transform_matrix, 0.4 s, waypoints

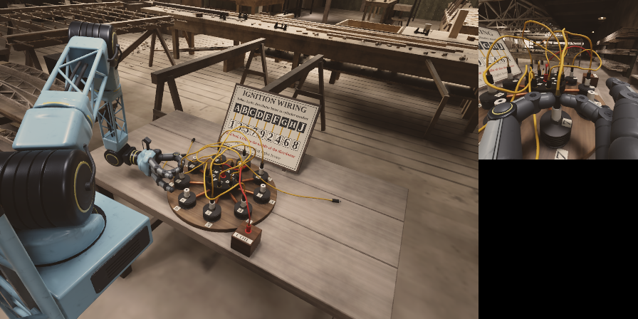R 573 122 965, 20 -98 -1, -98 -20 0, 7, tips 0 -17 159, 30 96 176, 0 13 162, -30 97 176. Base. Camera -121 -454 1621, 75 35 -56, 46 -88 6
matrix: 0.001 -0.979 0.202 0.573 -0.005 -0.202 -0.979 0.122 1.000 0.000 -0.005 0.965; gripper: 0.007; thumb: 0.000 -0.017 0.159; index: 0.030 0.096 0.176; middle: 0.000 0.013 0.162; ring: -0.030 0.097 0.176
base: 0.000 0.000 0.000

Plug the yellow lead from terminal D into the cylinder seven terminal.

matrix: 0.003 -0.981 0.195 0.573 0.000 -0.195 -0.981 0.122 1.000 0.003 -0.001 0.965; gripper: 0.027; thumb: 0.000 -0.028 0.158; index: 0.030 0.112 0.167; middle: 0.000 0.024 0.160; ring: -0.030 0.112 0.167
